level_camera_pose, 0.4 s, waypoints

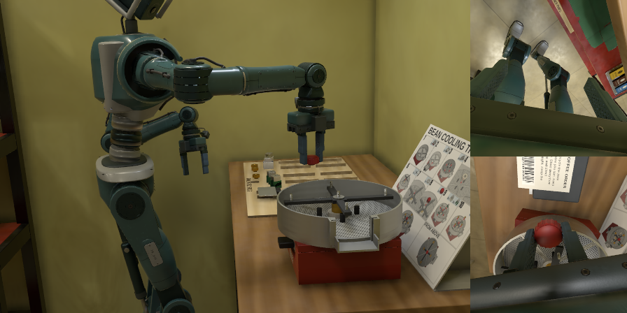R 177 334 1300, 0 100 0, 90 1 43, 36. L -170 512 1877, 7 97 -23, 66 -22 -72, 110. Base. Camera 549, -1 24 97, 100 5 0
R544584575500600500590501543036 L457628719507597477566478428110 B500500500

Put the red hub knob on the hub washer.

R551581548500600499574500567026
